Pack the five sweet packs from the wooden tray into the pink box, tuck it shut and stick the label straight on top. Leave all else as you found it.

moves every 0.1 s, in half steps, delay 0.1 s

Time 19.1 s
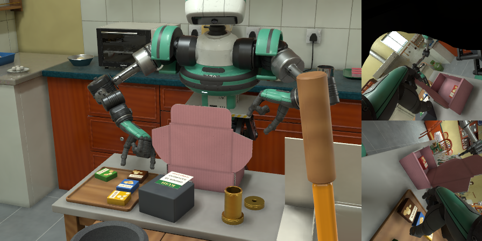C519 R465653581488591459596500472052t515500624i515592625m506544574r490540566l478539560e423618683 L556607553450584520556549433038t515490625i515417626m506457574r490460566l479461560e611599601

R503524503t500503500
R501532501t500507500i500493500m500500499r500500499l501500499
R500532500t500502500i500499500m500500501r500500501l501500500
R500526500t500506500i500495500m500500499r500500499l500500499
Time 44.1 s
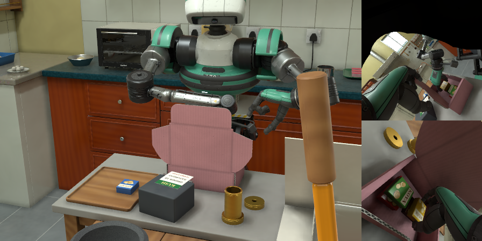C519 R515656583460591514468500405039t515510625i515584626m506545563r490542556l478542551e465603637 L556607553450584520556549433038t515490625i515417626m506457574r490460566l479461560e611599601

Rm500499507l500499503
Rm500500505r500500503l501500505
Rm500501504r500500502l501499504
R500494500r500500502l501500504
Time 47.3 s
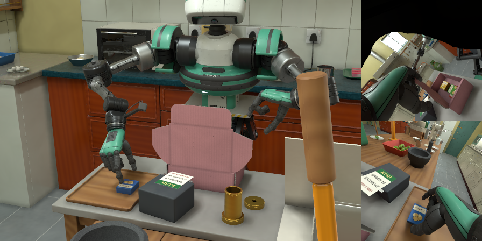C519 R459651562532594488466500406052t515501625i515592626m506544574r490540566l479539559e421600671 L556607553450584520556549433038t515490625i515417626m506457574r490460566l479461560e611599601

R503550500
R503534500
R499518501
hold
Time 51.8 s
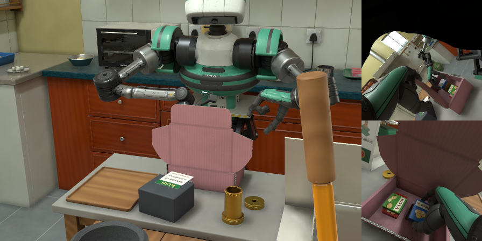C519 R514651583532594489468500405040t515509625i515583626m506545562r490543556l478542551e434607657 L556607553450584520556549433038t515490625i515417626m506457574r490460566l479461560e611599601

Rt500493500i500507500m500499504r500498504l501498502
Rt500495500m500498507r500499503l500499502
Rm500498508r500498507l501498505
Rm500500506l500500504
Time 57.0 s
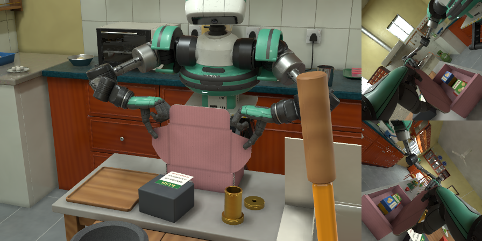C519 R489620574546585473587452497041t514508625i515585626m506543574r490541566l479540559e426602664 L541620555447584507570549448038t515490625i515417626m506457573r490460566l479461560e617611607

R508500512496540502500t502512499i501488499 L499500516496460502500m500499501
R509500514497540500500t502513499i501490499m500500497r500500497l501500497 L502500515496460502500t501499500
R510498512496540502500t502497500i500507500m500500503r500500502l500500501 L500500514496460502500t502499500m500499501
R512498511496540502500r500500502 L499500516496460502500
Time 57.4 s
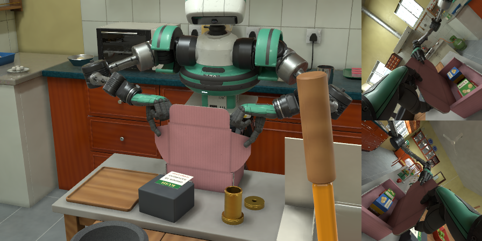C519 R490620575535584459584452473028t513515624i516573625m506543571r490541563l479540557e419599675 L541620558447584489582548469039t513490624i515417626m506457574r490460566l479461560e631613617

R513498509496538502500t503493500 L496500516496462502500t503499500i499500500
R514500508496534502500t503495500m500501502r500500501l500500501 L495500514496464502500
R514500508496532502500t504497501i499504500m500500501 L491500513496466502500t504499500
R514500508499532501500i499504500m500500499 L492500512497468500500
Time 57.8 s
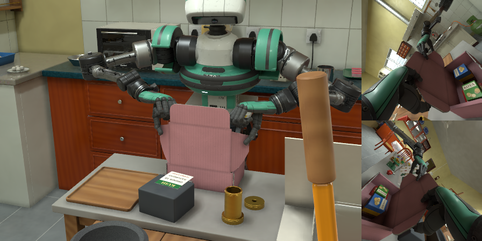C519 R492620577522583449575452454038t513509624i516581626m506544575r490540565l478540559e415593681 L540620560451583473587548490038t513490624i516418626m506456575r490460566l479461560e642609626

R517500505499532501500m500500499 L491500513497468500500i499497499
R521500501497534503500t503500500i499500500e515550484 L486500515496466499500
R527500498496536504500t502506500i500494500m500500499r500500499l501500500 L478500518496466499500t504500500
R531498493497532503500t502511499i501490499m500500497r500500497l501500498 L471500519496470502500i499496500
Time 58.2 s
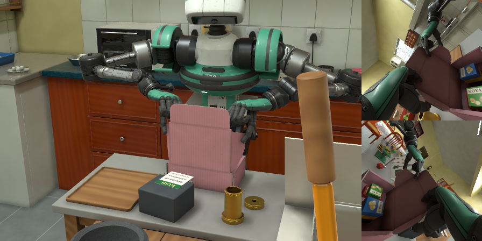C519 R495620578509582444564452440042t514507625i515583626m506544574r490540566l478540559e416596680 L539620563459582460587548509037t514489624i515419625m506456575r490460566l479461560e648602630

R532498492497526500500t502513499i501490499 L468498517496476502500i499496500
R531498490t502502500i500506500m500500501r500500501l500499501 L468498511t504499500i499496500
R529498489500504500500l500500502 L471498508t504499500
Rt503497500l500500502 L482500505501502499500
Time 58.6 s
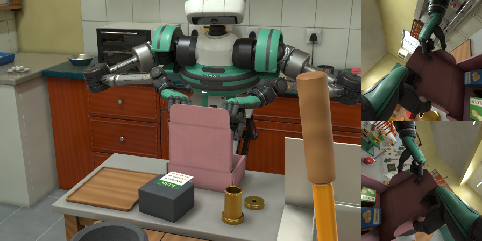C519 R501620577499581441554451431031t513513624i516575625m506544572r490540564l479539558e421604673 L533620566466581452585549522039t515491624i514417625m506456575r490460566l479461560e646606628

Rr500500501 Lt503498500
R499502499500500500500t503501500 L499500499500500500500i500498501
Li501499501
R500500500t503502500 Lt501497501
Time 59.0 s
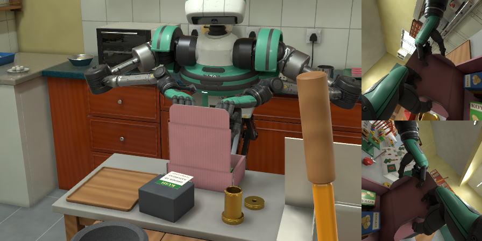C519 R503620576499581441554451431040t515508624i515583625m506544574r490540566l479539560e423605671 L531620567466581453585548521040t517491624i514415625m506456575r490460566l479461560e644608627

Lt499496500i501503500m500500499
Rt502503500 L500500500t499491500i501508500m500501497r500500498l500500498
R500500500 Lt499488499i501512499m500500497r500500497l501500497
Rt501503501 Lt499501500i499499500m500500501r500500501l500500501
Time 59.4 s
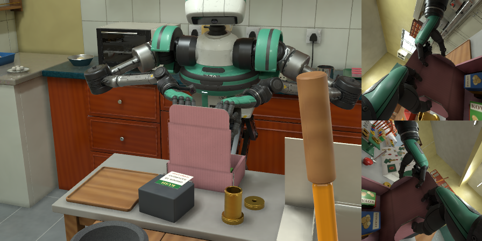C519 R503620576499581442554451431040t515509624i515583625m506544574r490540566l479539560e423605671 L530620567466581453585548521037t516489624i515418626m506456574r490460565l479461559e644608627

Rt501504501 Lt500504500i499494500l500500502
R493500502500496500500 L506498497500504500500t500506500
R477502504500490500500 L521500492501512501500t501503500
R462498508501482499500 L538498486503518500500
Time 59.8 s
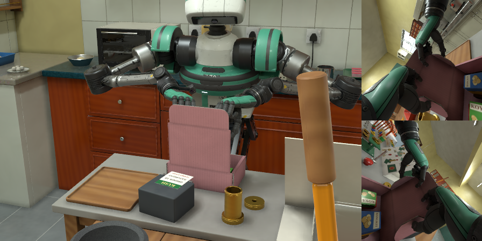C519 R503620576499581442555451432038t516510625i515583625m506544574r490540566l479539560e422604671 L531620567465581453585548520039t514490624i515417626m506456574r490460566l479461560e644607627

R457486514501478499500 L545486484503520500500
R460468517501478499500t500502499 L543468489501522501500
R471448519501478499500t500501499 L535446497501522501500t501499500
R484442518501482499500t499499499 L524442506501518501500t500498500
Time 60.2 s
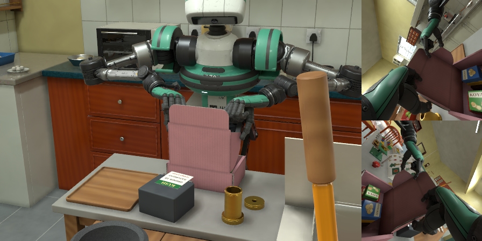C519 R495617579508582443563452440036t516512625i515583625m506544574r490540566l479539560e416597680 L539617564459582459587548509040t515492624i515417626m506456574r490460566l479461560e649598630

R493464510501490499500t499498500 L510462507t500498500
L503488503
R500500500
hold
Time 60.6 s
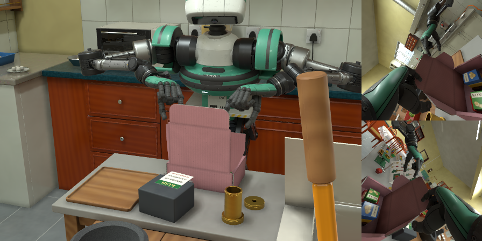C519 R493609581513582444568451445038t515511624i515583625m506544574r490540566l479539560e414591683 L542609565455582463587549503039t515490624i515417626m506456574r490460566l479461560e650595631

R503496500503504497500t500505500i500495500 L504500498506502500500t500496500i500504500
R510488498508516491500t500510500i500490500 L514502491518502501500i500505500
R517480494514526485500t500512500i500488500 L522502485528502502500t500496500
R517476491516530482500t500510500i500488500 L522502482533502503500t500496500i500504500
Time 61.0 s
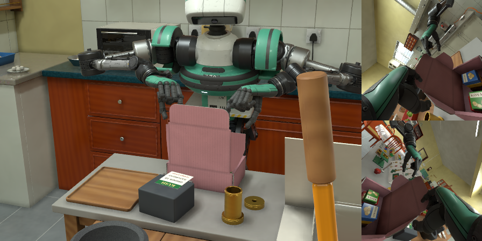C519 R494608581513583446562451438028t515517624i515576625m506544574r490540566l479539560e415591681 L544610564455584470587549506033t515487624i515421626m506456574r490460566l479461560e649597630

R517476491516530482500t500509500i500490500e512498467 L516502482533502503500t500501500i500501500
R515474492514530483500t500504500i500495500e514496464 L511502483531502502500t500496500i500506500m500500499r500500499l500500499
R515474492514530483500t500503500i500497500e516496463 L509504484533500500500t500498500i500501500m500501500r499500500l501500500
R515474492514530483500t500500499i500498500 L508504483533500500500t500495500i500505500m500500499r500500499l500500499
